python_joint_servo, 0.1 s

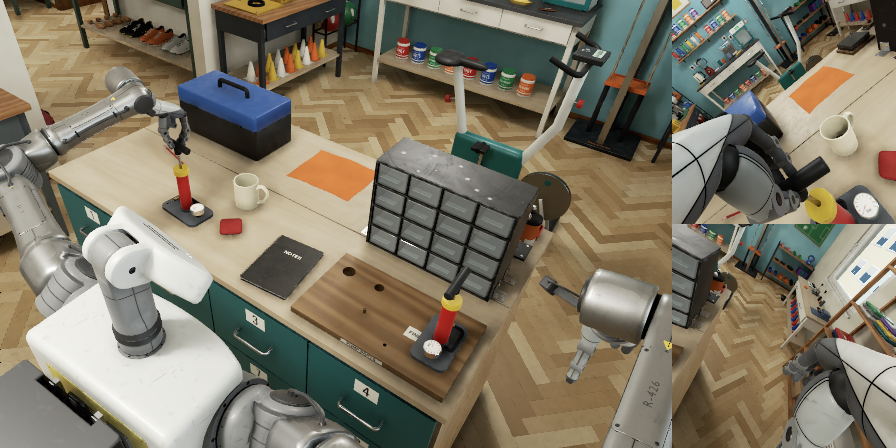R joints 51 125 -41 95 -72 66 -161, 462 -578 364, 0 0 -100, 93 -36 0, 104, tips 9 -10 133, 25 112 135, 7 113 135, -11 113 131. L joints 49 91 -32 93 90 -67 11, 639 576 252, 1 0 -100, -99 11 -1, 15, tips 16 -35 134, 26 -66 136, 6 -66 136, -11 -47 60. Torso joints 707. Base. Camera -200 -466 1026, 67 39 -64, 54 -84 6
right.servo_j([0.882, 2.181, -0.723, 1.654, -1.253, 1.145, -2.814])
right.gripper.move(0.104)
right.move_thumb(0.009, -0.010, 0.133)
right.move_index(0.025, 0.112, 0.135)
right.move_middle(0.007, 0.113, 0.135)
right.move_ring(-0.011, 0.113, 0.131)
left.servo_j([0.848, 1.586, -0.550, 1.617, 1.573, -1.174, 0.184])
left.gripper.move(0.015)
left.move_thumb(0.016, -0.035, 0.134)
left.move_index(0.026, -0.066, 0.136)
left.move_middle(0.006, -0.066, 0.136)
left.move_ring(-0.011, -0.047, 0.060)
torso.move(0.707)
base.move(0.000, 0.000, 0.000)

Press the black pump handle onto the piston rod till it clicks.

right.servo_j([0.881, 2.180, -0.722, 1.654, -1.253, 1.145, -2.813])
left.servo_j([0.824, 1.589, -0.551, 1.633, 1.570, -1.150, 0.193])
left.gripper.move(0.000)
left.move_thumb(0.016, -0.052, 0.129)
left.move_index(0.024, -0.056, 0.133)
left.move_middle(0.006, -0.057, 0.132)
left.move_ring(-0.011, -0.046, 0.060)
